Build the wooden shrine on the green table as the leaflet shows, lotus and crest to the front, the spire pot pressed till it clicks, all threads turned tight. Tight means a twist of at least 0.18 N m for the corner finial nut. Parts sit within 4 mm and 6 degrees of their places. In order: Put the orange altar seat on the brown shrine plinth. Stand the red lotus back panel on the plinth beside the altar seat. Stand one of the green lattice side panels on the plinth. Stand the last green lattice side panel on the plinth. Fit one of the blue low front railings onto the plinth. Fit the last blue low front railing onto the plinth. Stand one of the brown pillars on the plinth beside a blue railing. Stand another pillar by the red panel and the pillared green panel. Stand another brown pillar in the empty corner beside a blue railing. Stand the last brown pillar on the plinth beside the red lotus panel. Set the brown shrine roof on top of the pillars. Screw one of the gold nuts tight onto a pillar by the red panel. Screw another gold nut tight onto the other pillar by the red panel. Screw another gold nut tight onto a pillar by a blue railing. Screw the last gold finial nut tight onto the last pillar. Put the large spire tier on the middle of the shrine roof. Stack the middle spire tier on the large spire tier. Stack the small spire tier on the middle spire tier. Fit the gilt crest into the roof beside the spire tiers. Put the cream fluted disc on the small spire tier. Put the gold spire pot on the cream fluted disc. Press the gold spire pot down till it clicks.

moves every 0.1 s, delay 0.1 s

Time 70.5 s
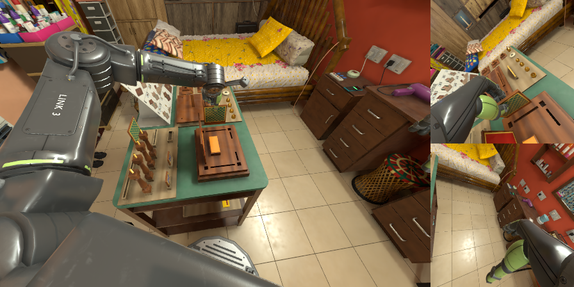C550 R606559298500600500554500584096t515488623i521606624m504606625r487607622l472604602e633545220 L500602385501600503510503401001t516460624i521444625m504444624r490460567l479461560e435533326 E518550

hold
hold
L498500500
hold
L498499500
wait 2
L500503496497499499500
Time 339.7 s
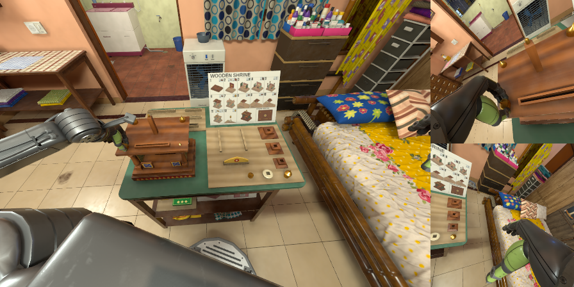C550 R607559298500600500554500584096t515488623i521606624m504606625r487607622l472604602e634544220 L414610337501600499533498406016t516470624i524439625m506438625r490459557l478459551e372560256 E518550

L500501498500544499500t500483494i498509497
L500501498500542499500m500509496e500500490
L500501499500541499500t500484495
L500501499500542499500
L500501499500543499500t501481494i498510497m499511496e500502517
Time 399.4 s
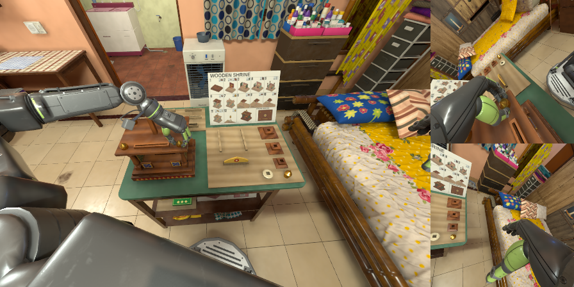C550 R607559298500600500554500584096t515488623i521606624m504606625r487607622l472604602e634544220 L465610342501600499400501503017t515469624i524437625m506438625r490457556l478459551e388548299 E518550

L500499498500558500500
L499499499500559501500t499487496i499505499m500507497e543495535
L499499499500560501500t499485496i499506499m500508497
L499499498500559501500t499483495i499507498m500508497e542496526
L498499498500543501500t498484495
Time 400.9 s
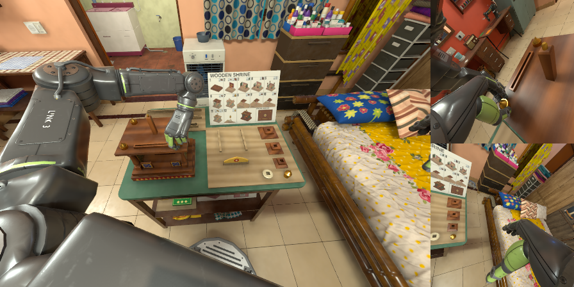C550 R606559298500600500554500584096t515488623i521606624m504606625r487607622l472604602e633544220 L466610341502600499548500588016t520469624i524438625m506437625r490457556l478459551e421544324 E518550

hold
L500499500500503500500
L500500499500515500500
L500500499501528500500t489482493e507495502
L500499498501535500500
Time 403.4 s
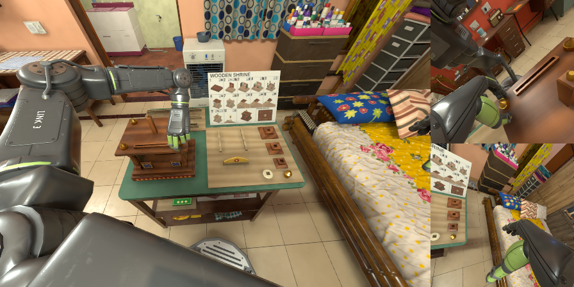C550 R606559298500600500554500584096t515488623i521606624m504606625r487607622l472604602e634544219 L466610342502600499505501600037t515480625i524428625m506427625r490460566l478460559e416543321 E518550

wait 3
L500500499
hold
hold
Lm501500500
hold
L499500499t499488500i500511500m500511500
Lt500491498i499504499m499504499r500500499l500500499
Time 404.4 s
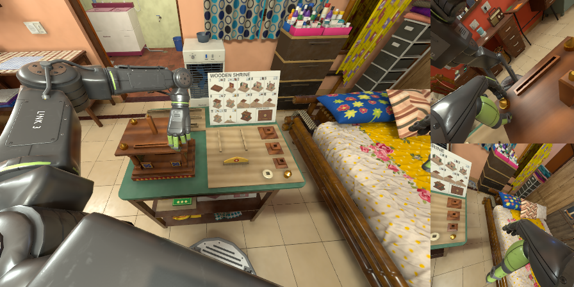C550 R606559298500600500554500584096t515488623i521606624m504606625r487607622l472604602e633544220 L466610342502600500506500600037t516480625i524428625m507427625r490460566l479461560e416543322 E518550

Lt501482496i499508499m499508498r500500497l500500498
Lt502477492i498510497m499510496l501500497
L499499499500508500500t502482494m500510497r500500497
L500499499500522500500r500500497l501499497e514497506
L500499498500532500500t501483495m500509497r500500497
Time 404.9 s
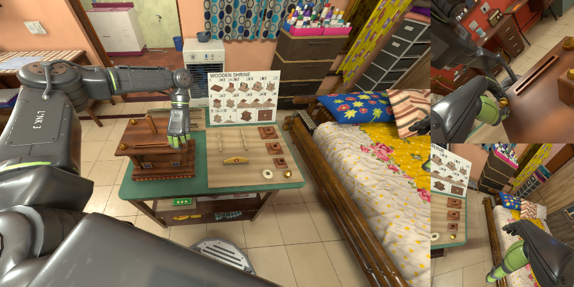C550 R606559298500600500554500584096t515488623i521606624m504606625r487607622l472604602e633544220 L466610342502600500507500600017t515467623i523436625m506434624r490460564l479461557e417543322 E518550

L501499498500535500500t499490497i500505499m500505498r500500497l500500498
L501499498500528500500t497490497r500500497l500500498e512496504
L500499498500514500500t494488496i500507498m500505498l500500498
Lt493485495i499508497r500499497l500499498
Lt493483494i499508497m500507498l500499498
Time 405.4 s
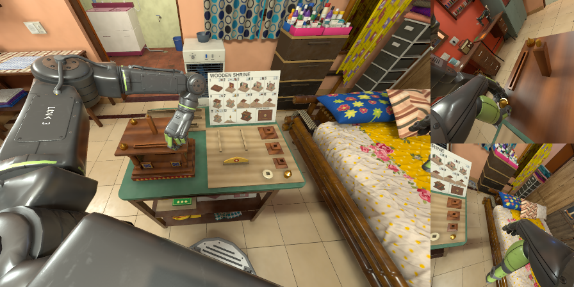C550 R606559298500600500554500584096t515488623i521606624m504606625r487607622l472604602e633544219 L466610341502600499554500584016t521467623i524436625m506436624r490460559l479461554e423541324 E518550

Lt493483494
L501499498500511500500t492484494r499499499l500499499
L500500498500532500500i499506498
L501499497500536500500e508495502
L501499497500520500500t490485494i499503499m501509496r500498499
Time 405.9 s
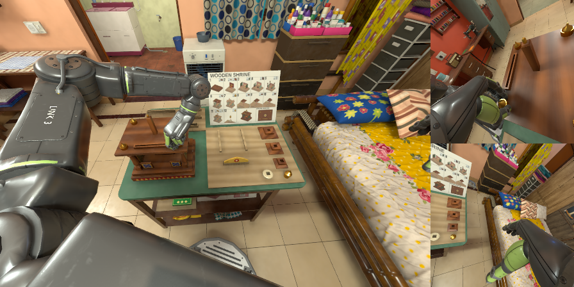C550 R606559297500600500554500584096t515488623i521606624m504606625r487607622l472604602e634544219 L466611341502600499576499565013t521465623i524440623m505435625r490459557l478459551e424541324 E518550

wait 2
Lt489487495m500510496l500499500
Lt494494498i500501500m500505498
Lt501500500i501500500m500501500l500501500
Lt500502500i500498500m500498500l500501500
Lt500504500i500496500m500496500
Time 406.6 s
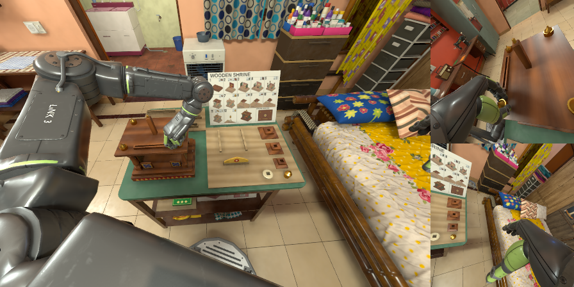C550 R606559297500600500554500584096t515488623i521606624m504606625r487607622l472604602e634544219 L466611341501600499582499557014t522466623i524439623m506434625r490457556l478459551e425540324 E518550

Lt498504500i500496500m500495500
Li500497500m500498500
Lt498500500
Li499500500
L499497500500496500500i500501500
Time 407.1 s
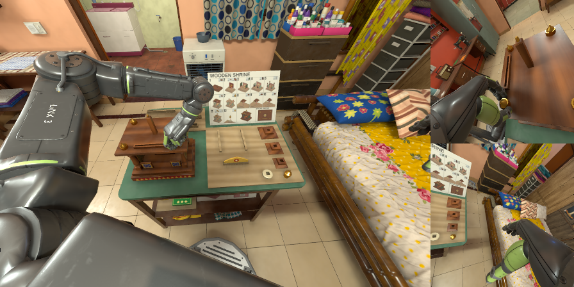C550 R606559298500600500554500584096t515488623i521606624m504606625r487607622l472604602e633544220 L466611341502600499582499557023t521470623i524434624m506430625r490457556l478459551e425540325 E518550

L499494500500490500500
L499490499500484500500
L498487500500479500500t501500500
L497485500500475500500t499503500i500498500m500499500r500501502l501500501e494495497
L497484500500472500500t497505501i500496501r500503504l501502503e492494496
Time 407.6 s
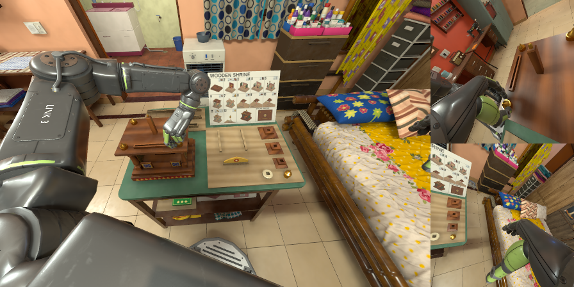C550 R606559298500600500554500584096t515488623i521606624m504606625r487607622l472604602e633544220 L466606341501600499565500576022t520470623i524435624m506431625r490457556l478459551e423540324 E518550

L496478499500468500500t496506501i500495502r500502506l501502505e488494494
L494471496500466500500r500501503l500501503e481492490
L491464491500465500500t498503501i500498501m500499501r500500502l500500502e475489486
L488458487500464500500i500499500r500500502l501500502
L486455485500464500500t499501500l501500502
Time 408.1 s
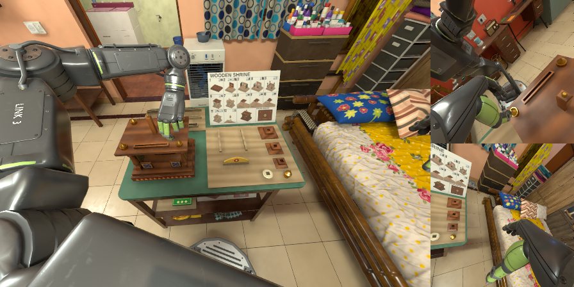C550 R606559298500600500554500584096t515488623i521606624m504606625r487607622l472604602e633544219 L463591339501600499509501600033t516477624i524430626m506429625r490460561l478461556e415535319 E518550

L486455485500465500500r500500502
L490465488500465500500r500500502l500500502e471493476
L494483493500465501500r500500502e476500480
L498497497499467501500r500500502l500500502e479505482
L500503499500470500500
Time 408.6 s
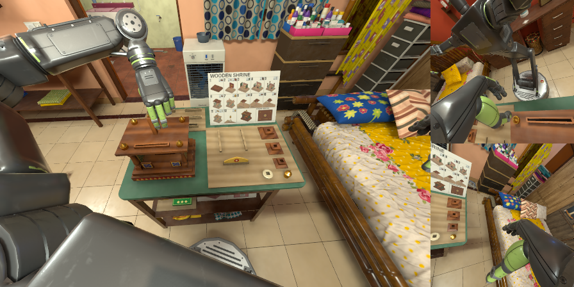C550 R607559298500600500554500584096t515488623i521606624m504606625r487607622l472604602e634544220 L458575334501600499447501585034t515477624i524429625m506429626r490460565l479461559e398532307 E518550

L500504499500474500500r500500501
L499504498500479500500
L499503498500482499500
L500502499501486499500
L500501499501491500500
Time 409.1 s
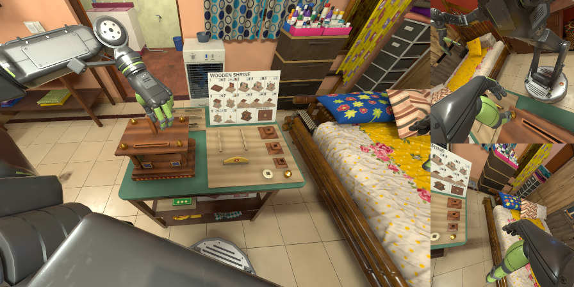C550 R607559298500600500554500584096t515488623i521606624m504606625r487607622l472604602e634544220 L458577334501600498418502558034t515477624i524429625m506429626r490460566l479461560e390536299 E518550

L500500499500496500500
hold
L500499499500500500500
hold
E492499
E470498
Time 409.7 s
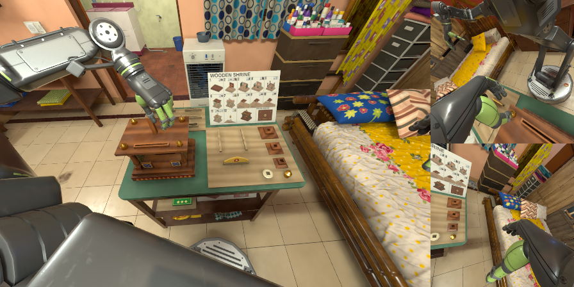C550 R607559298500600500554500584096t515488623i521606624m504606625r487607622l472604602e634544220 L458577334502600498414502551034t515477624i524429625m506429626r490460566l479461560e388537297 E518550

E438497
E405496
E379496
E368495
E371495
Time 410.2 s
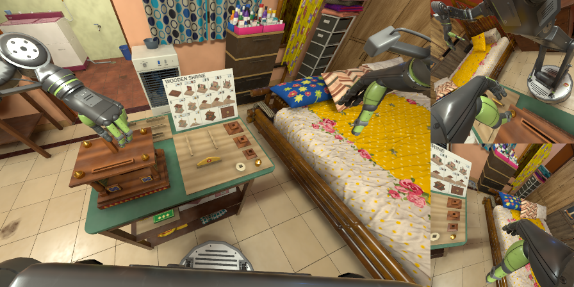C549 R584559324500600500529500596096t515488623i521606624m504606625r487607622l472604602e631544256 L431577318502600499403502525034t515477624i524429625m506429626r490460566l479461560e374537264 E502549

E390496
E422497
hold
hold
hold
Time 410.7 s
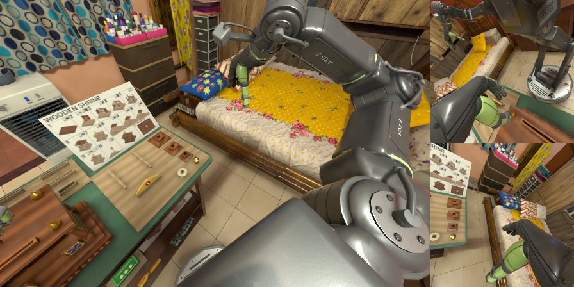C548 R515560354500600500469500595096t515488623i521606624m504606625r487607622l472604602e592544326 L393578262502600500406502465034t515477624i524429625m506429626r490460566l479461560e377538185 E467548

hold
hold
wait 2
B500500502
B500501510
B500502522
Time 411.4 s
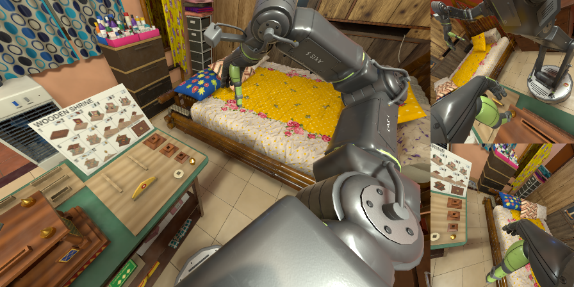C548 R512560354500600500467500594096t515488623i521606624m504606625r487607622l472604602e591544327 L392578260502600500407502463034t515477624i524429625m506429626r490460566l479461560e378538182 E466548

B500503535
B500504547
B500505557
B500505565
B499506570
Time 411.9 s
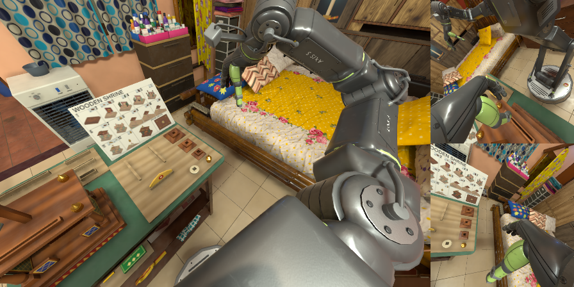C548 R512560354500600500467500594096t515488623i521606624m504606625r487607622l472604602e593544325 L392578260502600500407502463034t515477624i524429625m506429626r490460566l479461560e377538185 E466548

B499506575
B500507579
B500507578
B500507576
B499506572
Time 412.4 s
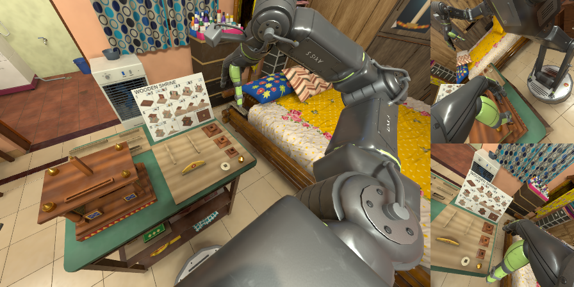C548 R512560354500600500467500594096t515488623i521606624m504606625r487607622l472604602e594544325 L392578260502600500407502463034t515477624i524429625m506429626r490460566l479461560e377538186 E466548

B499505565
B500504558
B500504547
B500503538
B500502524
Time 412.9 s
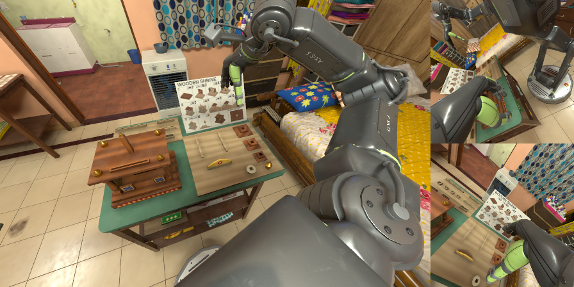C548 R512560354500600500467500594096t515488623i521606624m504606625r487607622l472604602e592544327 L392578260502600500407502463034t515477624i524429625m506429626r490460566l479461560e378538184 E466548

B500501512
hold
hold
hold
hold
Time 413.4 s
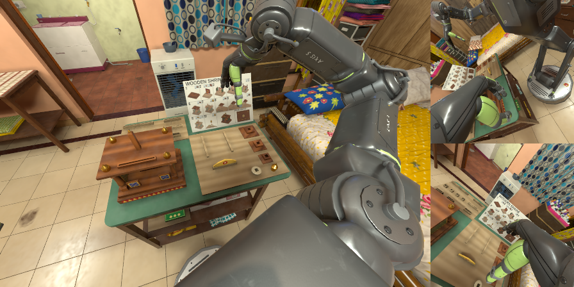C548 R512560354500600500467500594096t515488623i521606624m504606625r487607622l472604602e590544328 L392578260502600500407502463034t515477624i524429625m506429626r490460566l479461560e378538182 E466548

hold
hold
R501502499e500503500 L501502499e500503500
R501509499e500510500 L501509499e500510500
R501518499e500518500 L501518499e500518500
R501523499e500523500 L501523499e500522500
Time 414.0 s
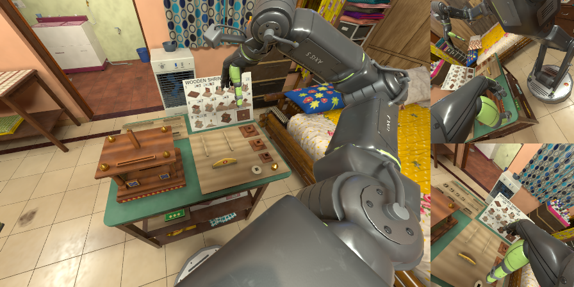C548 R512560354500600500467500594096t515488623i521606624m504606625r487607622l472604602e590543327 L392578260502600500407502463034t515477624i524429625m506429626r490460566l479461560e378537182 E466548

R501526499e501524500 L500526499e500524500
R500524499e501523500 L500524499e500523500
R500521499e500521500 L501520499e500522500
R500515499e498520501 L501515499e500520501
R501507499e497513502 L501507499e500514501
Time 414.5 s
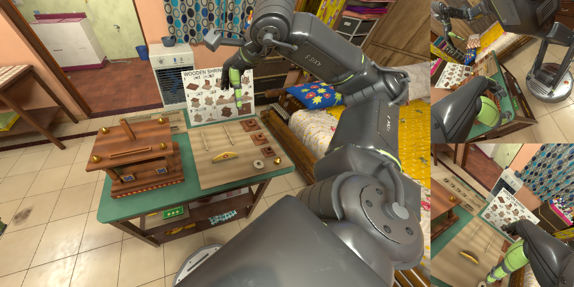C548 R512561354500600500467500594096t515488623i521606624m504606625r487607622l472604602e591544327 L392579260502600500407502463034t515477624i524429625m506429626r490460566l479461560e378537182 E466548

Le500504501
L500499500
hold
hold
hold
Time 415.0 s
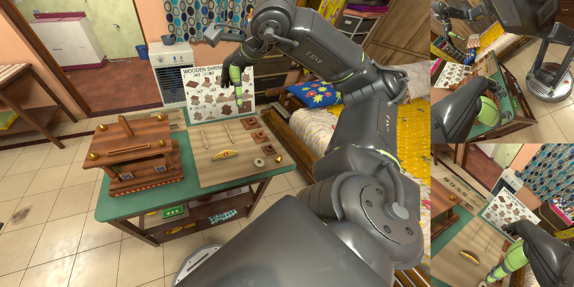C548 R512560354500600500467500594096t515488623i521606624m504606625r487607622l472604602e590545328 L392578260502600500407502463034t515477624i524429625m506429626r490460566l479461560e378538182 E466548

hold
Ri501500500m501500500r500484501l500495502
Ri502500500r500456492l502471507
Rm502500500r502438465l506442491
Ri502500500r503452448l507441463
Rr502478457l505467455
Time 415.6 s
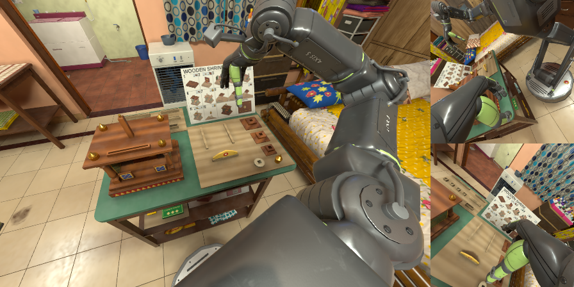C548 R512560354500600500467500594096t515488623i523606624m506606625r488550601l475558604e590545328 L392578260502600500407502463034t515477624i524429625m506429626r490460566l479461560e378538182 E466548

Rl501493466
Rr500500495l500500489 L501499499
Rt500503501i500496501m500496500r500501496l500500495
R504505505t500511501i500492501m500488500
R509512513m500489500
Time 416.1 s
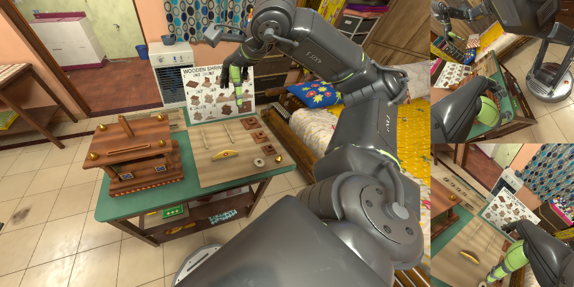C548 R512560354500600500467500594096t515488623i524604625m506606625r490540569l479538562e590545328 L392578260502600500407502463034t515477624i524429625m506429626r490460566l479461560e378538182 E466548

R514519520t500506500i500495500m500495500
R516523523500501500500t500502500m500499500
R519527528i500498500m500499500
R521531532
R522533534
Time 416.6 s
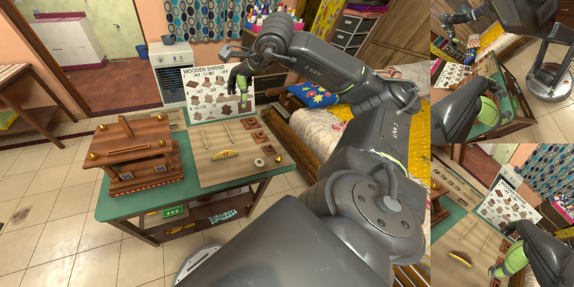C548 R519570365500600500468501595082t515498624i524596625m506596625r490540566l478539560e597549323 L392578260502600500407502463034t515477624i524429625m506429626r490460566l479461560e378538182 E466548

R523534535501501500500
R524535535
R523535535501501501500
R523534535
R523534536501501500500
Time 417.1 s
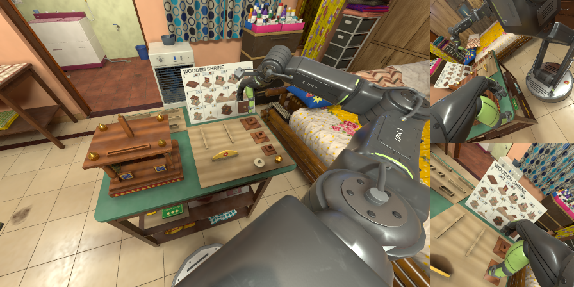C548 R532591386500600500469500595081t515499624i524595625m506595625r490540566l478539560e601553318 L392578260502600500407502463034t515477624i524429625m506429626r490460566l479461560e378538182 E466548

R522534535
R522534535500501500500
R523534536
R522534536501501500500
R520533533
